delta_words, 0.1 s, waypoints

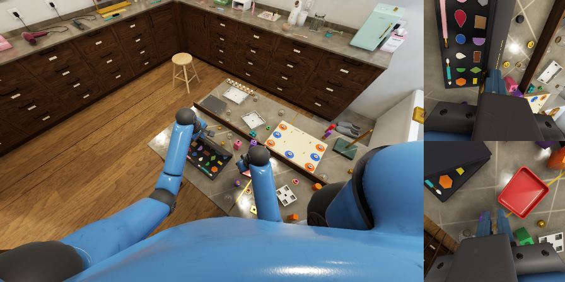R 153 696 287, -3 98 20, 93 -4 36, 14. L -50 652 444, 21 94 26, 60 -34 73, 0. Base. Camera 825, 0 84 54, 100 0 0

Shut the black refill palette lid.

R down 1 L left 20 down 42 near 29 tipnear 8 tipleft 6 B500500500
